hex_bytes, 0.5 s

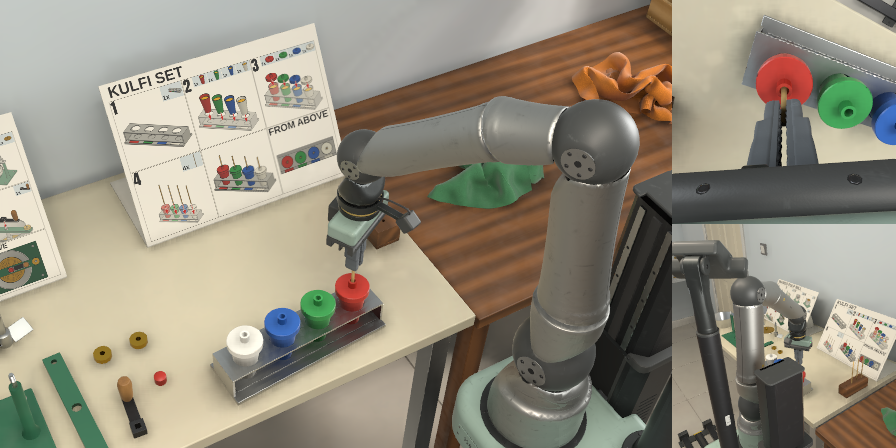R 71 1143 1025, -1 100 1, -51 0 -86, 4. Base. Camera 1299, 3 72 69, 100 -4 0

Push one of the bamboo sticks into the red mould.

7F67F47248008287FDD1B800800800
